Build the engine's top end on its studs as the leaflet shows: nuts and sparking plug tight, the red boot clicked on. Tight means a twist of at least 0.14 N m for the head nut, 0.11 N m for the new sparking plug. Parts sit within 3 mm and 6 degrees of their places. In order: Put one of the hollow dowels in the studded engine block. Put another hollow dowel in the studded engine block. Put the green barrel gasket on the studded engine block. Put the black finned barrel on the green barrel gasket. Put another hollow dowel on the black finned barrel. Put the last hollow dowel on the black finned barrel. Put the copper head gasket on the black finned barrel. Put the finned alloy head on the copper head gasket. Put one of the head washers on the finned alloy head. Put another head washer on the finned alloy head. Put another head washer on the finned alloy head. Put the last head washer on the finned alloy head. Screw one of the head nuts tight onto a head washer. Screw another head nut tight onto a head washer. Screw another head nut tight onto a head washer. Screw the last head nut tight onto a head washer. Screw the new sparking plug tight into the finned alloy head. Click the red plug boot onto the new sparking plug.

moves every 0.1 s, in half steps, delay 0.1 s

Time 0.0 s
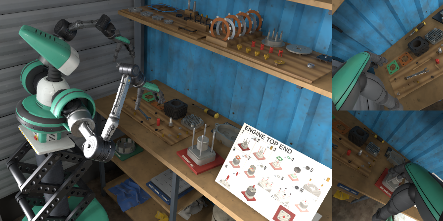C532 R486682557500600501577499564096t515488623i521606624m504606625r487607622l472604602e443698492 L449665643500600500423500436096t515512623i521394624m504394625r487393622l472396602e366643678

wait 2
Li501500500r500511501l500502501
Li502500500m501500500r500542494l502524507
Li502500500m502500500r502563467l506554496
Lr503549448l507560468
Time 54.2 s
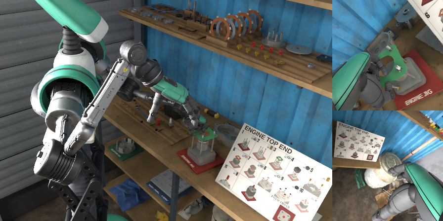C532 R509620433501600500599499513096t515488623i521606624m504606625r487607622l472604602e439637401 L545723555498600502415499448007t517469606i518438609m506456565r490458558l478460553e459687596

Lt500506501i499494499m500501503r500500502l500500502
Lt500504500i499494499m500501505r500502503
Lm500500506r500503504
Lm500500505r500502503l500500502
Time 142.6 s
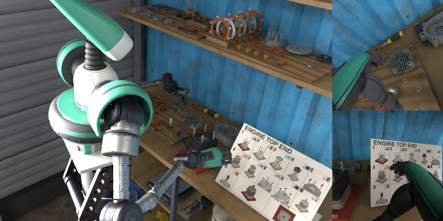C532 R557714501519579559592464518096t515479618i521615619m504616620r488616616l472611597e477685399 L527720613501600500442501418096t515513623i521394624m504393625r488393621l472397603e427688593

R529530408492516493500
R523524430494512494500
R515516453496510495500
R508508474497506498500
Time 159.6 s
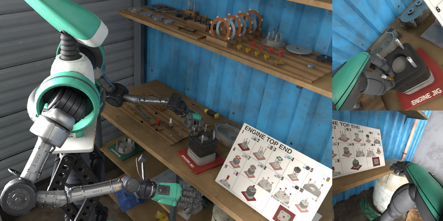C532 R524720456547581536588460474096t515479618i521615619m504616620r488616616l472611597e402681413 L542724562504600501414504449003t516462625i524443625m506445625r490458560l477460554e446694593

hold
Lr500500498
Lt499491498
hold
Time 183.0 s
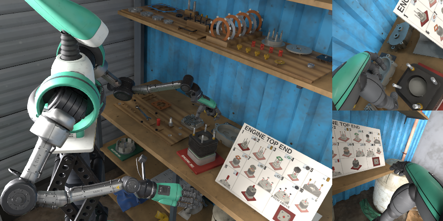C532 R524720456547581536588460474096t515479618i521615619m504616620r488616616l472611597e402681413 L556709571505600500401505490034t516488614i515420612m506456574r490459566l479461559e455687597

L437514606500480503500t501489495i501509498
L437524606500482503500t499498498i500501499m500500499r500500499
L436530607500482503500t500500499i500501500m500501500r499500500
L435532605500482503500t500499500i500503500e421492549
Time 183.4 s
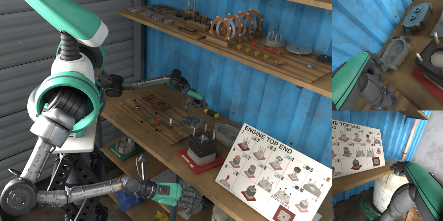C532 R524720456547581536588460474096t515479618i521615619m504616620r488616616l472611597e402681413 L543712594504600500403504477023t516479606i517427607m506456574r490459566l479461559e440689608

L435532605501482502500m500500501
L437530606500482500500t500497500
L437532606498482501500t500499500i500501500
L437532606500482503500t500497499i500503499m500500497r500500498l500500498
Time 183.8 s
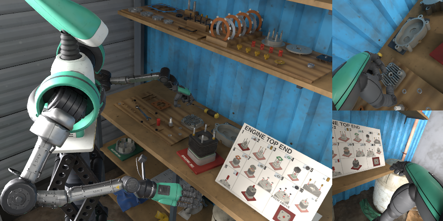C532 R524720456547581536588460474096t515479618i521615619m504616620r488616616l472611597e402680413 L528720619503600500407503463018t516477606i517431607m506457575r490460566l479461559e420686619

L436532607500482503500t500501500i500501500m500500499r501500500l500501500
L436530607501480502500t500498500i500502500r500500499l500500499
L436532604501480502500t501499501i500499501m500500502r500500501l500500501
L438534603500482503500m500500501
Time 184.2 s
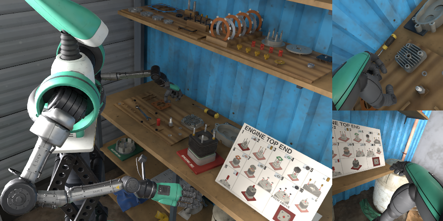C532 R524720456547581536588460474096t515479618i521615619m504616620r488616616l472611597e402680413 L516726639502600501413502452016t516476606i517433607m506457573r490460565l478461559e410684622

L438536603500482503500
L439542601501482502500i500499500
L441552597501484502500
L447560589500486500500
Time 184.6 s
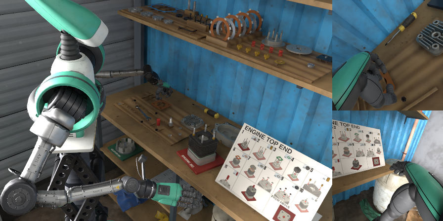C532 R524720456547581536588460474096t515479618i521615619m504616620r488616616l472611597e402680413 L502736663500600500420500440016t517475607i517431608m506457574r490460566l478461559e401681623

L452564580500486500500
L461560562501488502500
L471552546501492502500
L484536527501494502500
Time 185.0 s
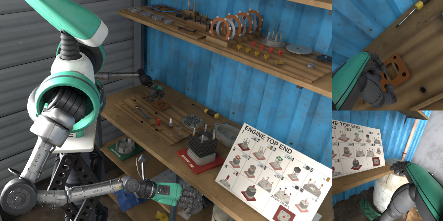C532 R524720456547581536588460474096t515479618i521615619m504616620r488616616l472611597e402680413 L493749677500600500425500433016t517475607i517431608m506457574r490460566l478461559e402682622

L493524511
hold
L500502500
hold
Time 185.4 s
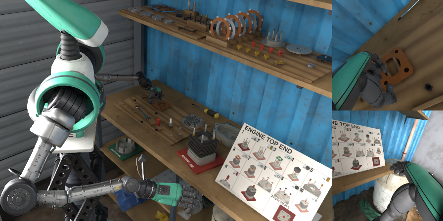C532 R524720456547581536588460474096t515479618i521615619m504616620r488616616l472611597e402680413 L492752678500600500426500432016t517475607i517431608m506457574r490460566l478461559e403683622

hold
L503506497
L509516495
L510526494
L508530494
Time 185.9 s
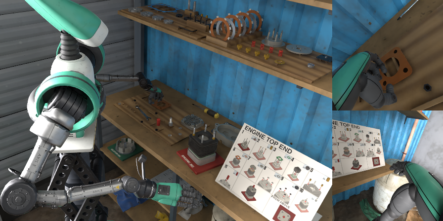C532 R524720456547581536588460474096t515479618i521615619m504616620r488616616l472611597e402680413 L493754678499600500426500432016t517475607i517431608m506457574r490460566l478461559e405684621

L505526496
L502518499
L502508499
hold
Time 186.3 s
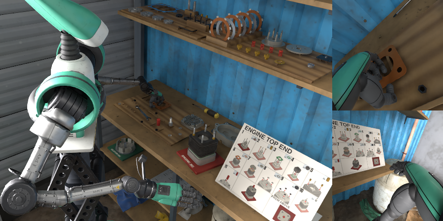C532 R524720456547581536588460474096t515479618i521615619m504616620r488616616l472611597e402680413 L494759677500600500426500432016t517475607i517431608m506457574r490460566l478461559e407685620

hold
hold
L498500501t500495500i500505500
hold
Li500505500
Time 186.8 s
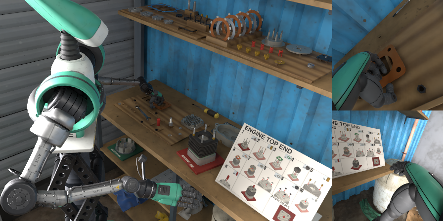C532 R524720456547581536588460474096t515479618i521615619m504616620r488616616l472611597e402680413 L494759677500600500426500432012t517472607i517433608m506457574r490460566l478461559e407685620

Li501505500
Lt500504500i501505500
Li501505500
Lt500500499i500501499
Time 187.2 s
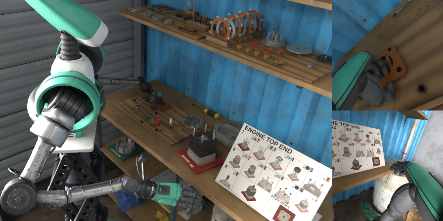C532 R524720456547581536588460474096t515479618i521615619m504616620r488616616l472611597e402680413 L494759677500600500426500432010t517473607i518440608m506457574r490460566l478461559e407685620

Lt500494498i500503498m500500498r500500498l501500498
Li500503498m500500497r500500497
Lm500500497r500500497l501500497
Lm500500497r500500497
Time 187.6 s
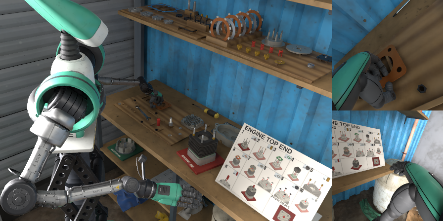C532 R524720456547581536588460474096t515479618i521615619m504616620r488616616l472611597e402680413 L494759677500600500426500432007t517470606i518440608m506457572r490460564l479461558e407685620

Li501504498m500500497r500500497l500500498
Lm500500497r500500497l500500498
Lm500500497l500499498
hold
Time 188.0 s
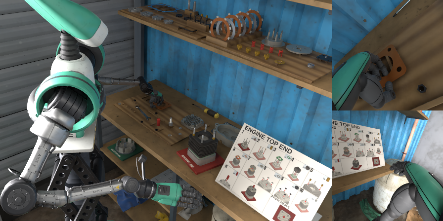C532 R524720456547581536588460474096t515479618i521615619m504616620r488616616l472611597e402680413 L494759677500600500426500432006t518469606i518439608m506457568r490460560l479461555e407685620

Lm500499498r500499498l500499499
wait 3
Lr500499499l500499499
hold
hold
L501498502
L501494502
L501486502
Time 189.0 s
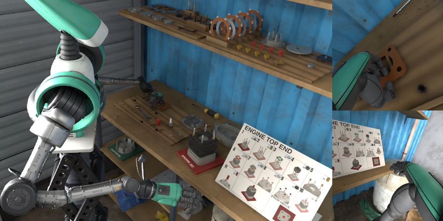C532 R524720456547581536588460474096t515479618i521615619m504616620r488616616l472611597e402680413 L494759677499600500426500432007t518469606i518439608m506456566r490458558l478459552e407685620

L500482500
L502486499
hold
hold
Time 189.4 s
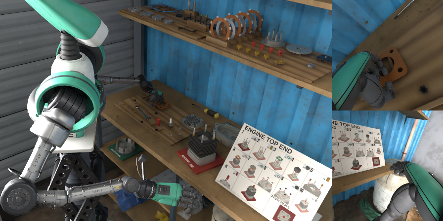C532 R524720456547581536588460474096t515479618i521615619m504616620r488616616l472611597e402680413 L494756677500600500426500432006t518468606i518439608m506456566r490458558l478459552e406684620

L500498500
hold
hold
L500492497
L504484492
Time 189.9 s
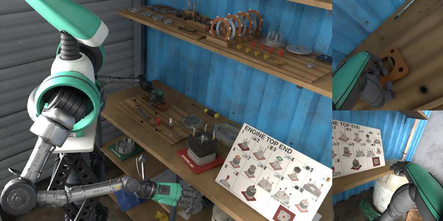C532 R524720456547581536588460474096t515479618i521615619m504616620r488616616l472611597e402680413 L494756677499600500426500432006t518468606i518439608m506456566r490458558l478459552e406684620

L509474479500502497500
L514468464
L523460444499504498500
L531456429499504498500
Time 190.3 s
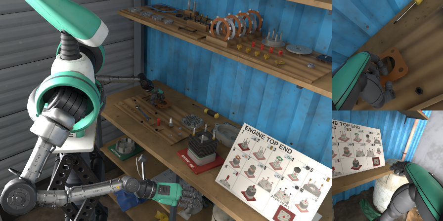C532 R524720456547581536588460474096t515479618i521615619m504616620r488616616l472611597e402680413 L497750672501600500426501433006t518468606i518439608m506456566r490458558l478459552e403685619

L535454421499504496500
L535454415499504496500e495510491
L536456412497504497500
L537456414497504497500t499500500i501506497
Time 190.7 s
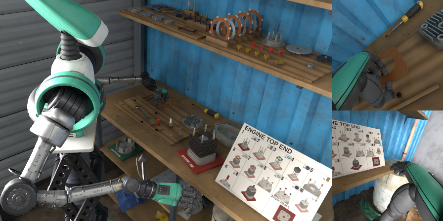C532 R524720456547581536588460474096t515479618i521615619m504616620r488616616l472611597e402681413 L504741655503600500424502435006t518468606i518439609m506456566r490458558l478459552e401687617

L537454414497504497500
L537456414497504497500
L538456412499506496500
L537456414
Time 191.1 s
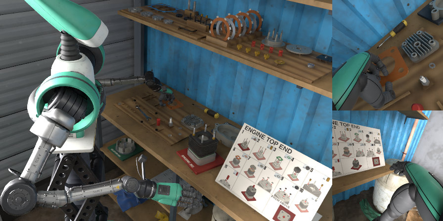C532 R524720456547581536588460474096t515479618i521615619m504616620r488616616l472611597e402681413 L511731636505600498422503437007t517469607i518439608m506456566r490458558l478459552e405690614

L537454414499504498500
L537454414497504497500
L537456414499506496500
L537456414499504496500e547510484
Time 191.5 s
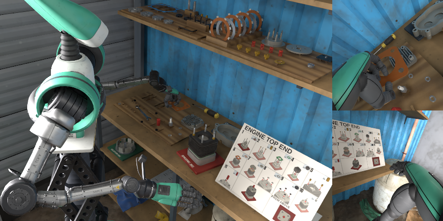C532 R524720456547581536588460474096t515479618i521615619m504616620r488616616l472611597e402681413 L518723620507600497420504439007t517469607i518439608m506456566r490458558l478459552e411693611

L537458414497504497500
L537462411497504497500
L537468411499506496500
L539474410499506496500
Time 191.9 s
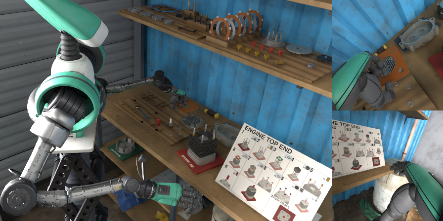C532 R524720456547581536588460474096t515479618i521615619m504616620r488616616l472611597e402681413 L526715602509599496419505442007t517469607i518439608m506456566r490458558l478459552e422695607

L539480407497504497500
L540484405497504497500
L540486405499506496500
L539486407499506496500
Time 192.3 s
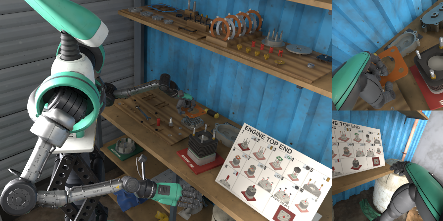C532 R524720456547581536588460474096t515479618i521615619m504616620r488616616l472611597e402681413 L534710582512599495417507445007t517469607i518439608m506456566r490458558l478459552e434697598

L536488412497504497500e547496457
L534494419497504497500e543494461
L527500435e529496470
L518508453500502497500e521494485
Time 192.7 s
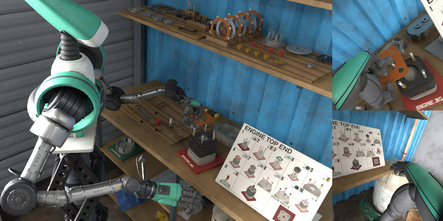C532 R524720456547581536588460474096t515479618i521615619m504616620r488616616l472611597e402681413 L542708563513599493415508447007t517469607i518439608m506456566r490458558l478459552e444697588

L511510475e510496499
L504510492499502498500
hold
hold
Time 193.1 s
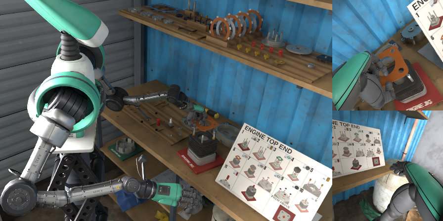C532 R524720456547581536588460474096t515479618i521615619m504616620r488616616l472611597e402681413 L545710557514599493415509448007t517469607i518439608m506456566r490458558l478459552e447696586

L500498500
hold
L502502499500498500500
L502512496498498501500
L503524495497496505500
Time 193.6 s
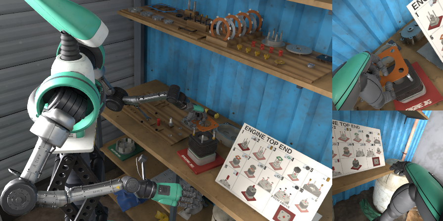C532 R524720456547581536588460474096t515479618i521615619m504616620r488616616l472611597e402681413 L545710557514599493415509448007t517469607i518439608m506456566r490458558l478459552e446696586

L503530495497496505500e503498497
L503526497497498503500e502496506
L502516499e501498507
hold
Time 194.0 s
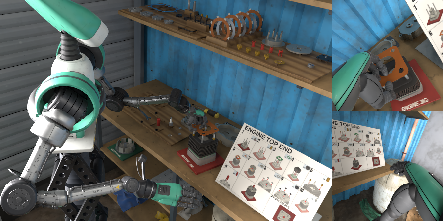C532 R524720456547581536588460474096t515479618i521615619m504616620r488616616l472611597e402681413 L546716555512599491416505446007t517469607i518439608m506456566r490458558l478459552e447696586

hold
L498498501
hold
hold
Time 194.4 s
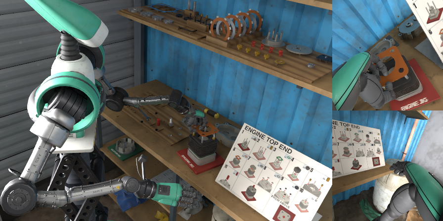C532 R524720456547581536588460474096t515479618i521615619m504616620r488616616l472611597e402681413 L546717555512599490416505447007t517469607i518439608m506456566r490458558l478459552e447696586

hold
L498502501
L498506501
L500510500
L500510500
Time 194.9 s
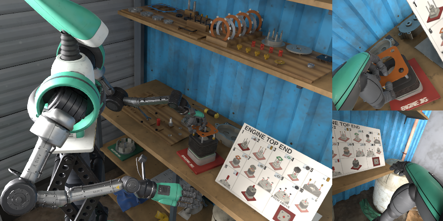C532 R524720456547581536588460474096t515479618i521615619m504616620r488616616l472611597e402681413 L546718556512599490416505447007t517469607i518439608m506456566r490458558l478459552e446696586

L500510500
L500508500
L500504500
hold
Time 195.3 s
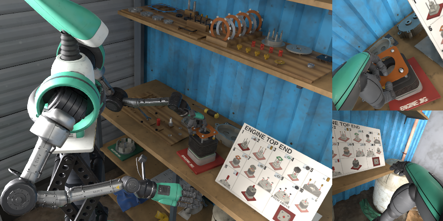C532 R524720456547581536588460474096t515479618i521615619m504616620r488616616l472611597e402681413 L546720556512599490416505446007t517469607i518439608m506456566r490458558l478459552e446696586

hold
L500510500
L500520500t501499499i501504497
L498518501t500499500i500501499
Lt500501500i500499500
